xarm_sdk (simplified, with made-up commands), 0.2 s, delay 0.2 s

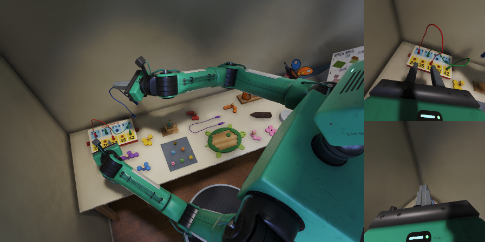R 699 84 493, 87 33 -37, 36 -93 0, 0. L 718 224 182, 75 -30 -59, -37 -93 1, 35. Base. Camera 217 380 1108, 28 -45 -85, -79 -61 6
right.set_servo_cartesian([699.5, 83.9, 492.6, 179.5, -68.3, 21.4])
right.set_gripper_position(0)
left.set_servo_cartesian([717.9, 223.7, 182.2, 179.5, -53.5, -21.3])
left.set_gripper_position(267)
base.move(0.0, 0.0, 0.0)

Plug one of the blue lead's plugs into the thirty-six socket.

right.set_servo_cartesian([719.0, 116.0, 466.4, 179.8, -68.4, 25.9])
left.set_servo_cartesian([718.1, 224.1, 181.9, 179.5, -53.5, -21.4])
base.move(-0.1, -0.2, 0.0)
